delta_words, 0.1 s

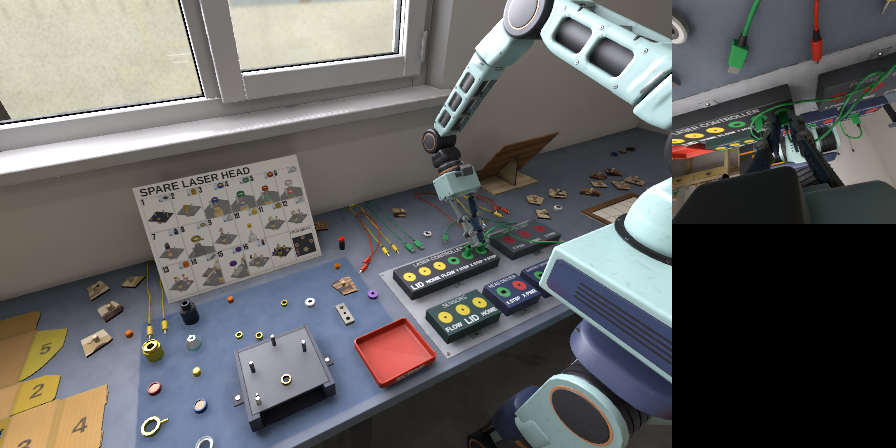R 344 531 681, 29 71 -64, 92 -1 40, 16. Base. Camera 587, -2 57 82, 100 4 0

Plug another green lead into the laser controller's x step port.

R right 0 tipaway 0 open 10 B500500500
